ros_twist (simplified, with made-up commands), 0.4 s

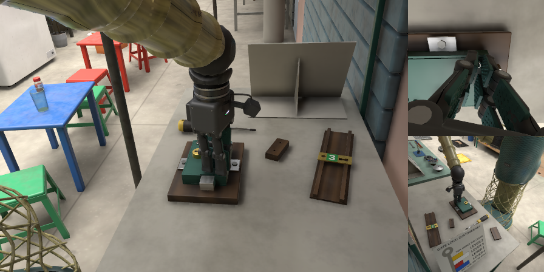R 687 -123 861, -1 -1 -100, -54 -84 2, 8. Camera 638 -699 1276, 4 85 -52, 99 -10 -8

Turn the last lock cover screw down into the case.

twist: {linear: {x: 0.016, y: 0.012, z: 0.000}, angular: {x: -0.03, y: 0.00, z: -1.98}}
gripper: {position: 0.000}
